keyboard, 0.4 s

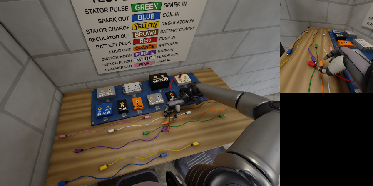R 160 563 281, -16 74 -65, -97 0 23, 14, tips 13 20 104, 13 58 105, 5 37 62, -8 34 55. Base. Head -14 52. Camera 611, 0 78 62, 100 0 0

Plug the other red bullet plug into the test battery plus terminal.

> a12 f17 s49 e1
